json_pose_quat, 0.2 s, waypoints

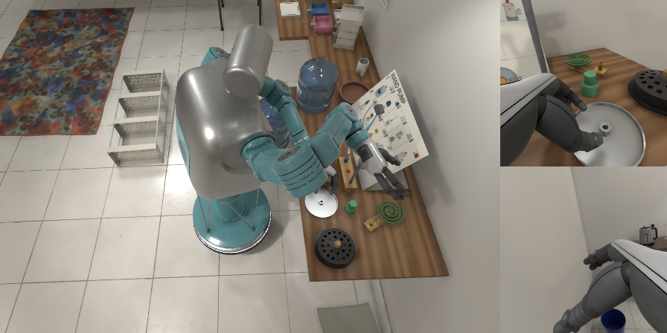R 392 -474 426, 64 -57 -51, -53 -81 24, 96, tips 15 -12 123, 21 106 124, 4 106 125. L 338 -296 47, -29 -57 -77, -89 46 0, 28, tips 15 -17 124, 15 -76 125, 6 -44 74. Base. Camera -105 -697 1153, 16 48 -86, 93 -37 -3
{"right": {"position": [0.392, -0.474, 0.426], "rotation": [0.237, 0.849, -0.191, 0.433], "gripper": 0.096, "thumb": [0.015, -0.012, 0.123], "index": [0.021, 0.106, 0.124], "middle": [0.004, 0.106, 0.125]}, "left": {"position": [0.338, -0.296, 0.047], "rotation": [0.290, 0.488, -0.804, 0.179], "gripper": 0.028, "thumb": [0.015, -0.017, 0.124], "index": [0.015, -0.076, 0.125], "middle": [0.006, -0.044, 0.074]}, "base": [0.000, 0.000, 0.000]}

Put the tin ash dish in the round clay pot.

{"right": {"position": [0.391, -0.474, 0.426]}, "left": {"position": [0.333, -0.303, 0.040], "gripper": 0.020, "thumb": [0.015, -0.024, 0.124], "index": [0.015, -0.072, 0.125], "middle": [0.006, -0.044, 0.075]}}
